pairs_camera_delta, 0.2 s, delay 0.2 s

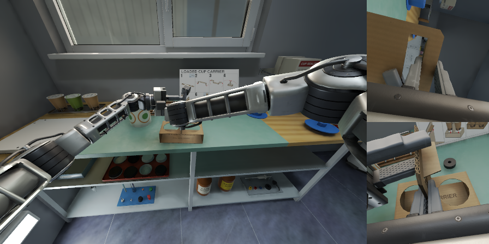R -8 -31 537, 1 -5 100, 100 0 -1, 3. L -4 -88 533, 97 -5 23, 8 -85 -52, 22. Base. Head 4 32. Camera 1207, 0 -85 -53

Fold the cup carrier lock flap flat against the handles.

R: position x=-4 y=+4 z=+0 rotation rx=-0.6 ry=-2.0 rz=-0.9 grip=-3 | L: position x=+10 y=+4 z=-2 rotation rx=+0.9 ry=+3.7 rz=-4.0 grip=-11 | base forward=+0 left=+0 turn_left=+0.0
